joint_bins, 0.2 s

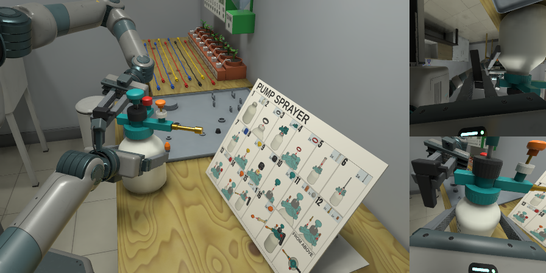R joints 55 23 -77 118 -118 37 -1, 457 189 93, 2 91 -42, 100 -2 0, 117. L joints 73 88 -101 133 164 -41 84, 338 200 169, -2 -98 -21, 98 2 -18, 24. Torso joints 632. Base. Camera 836 -485 593, -25 82 -51, 96 29 0

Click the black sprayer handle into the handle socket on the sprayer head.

128 128 128 128 128 128 128 214 94 126 162 127 127 128 131 0 128 128 128 128
